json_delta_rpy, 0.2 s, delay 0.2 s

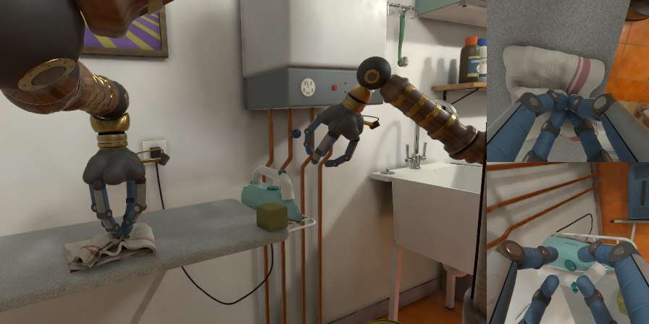R 496 -41 1047, 59 11 -80, -47 85 -23, 45, tips 0 -32 179, 32 0 179, 0 32 178, -32 0 179. L 475 547 942, -1 0 -100, -63 -78 0, 3, tips 0 9 179, 13 0 179, 0 -13 178, -11 0 178. Camera -235 591 1181, 88 -44 -15, -45 -89 -4

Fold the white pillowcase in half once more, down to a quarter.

{"left": {"position": {"x": 4.1, "y": 4.6, "z": 8.7}, "grip": 0.00}}
